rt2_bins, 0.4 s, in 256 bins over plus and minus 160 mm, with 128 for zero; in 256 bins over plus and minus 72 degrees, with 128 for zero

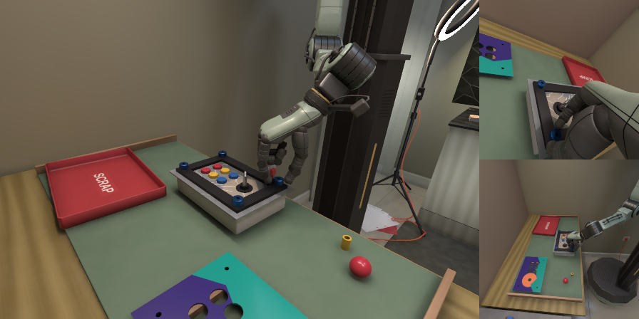R 377 385 894, 0 1 -100, 97 -26 0, 13, tips 20 34 149, 20 79 150, 8 52 89, -13 49 79. Base. Camera 608 860 1166, -26 -87 -41, -96 27 3

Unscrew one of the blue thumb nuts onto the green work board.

0 128 127 128 128 127 67 227 128 128 128 128 128 128 128 128 128 128 128 128 128 128 128
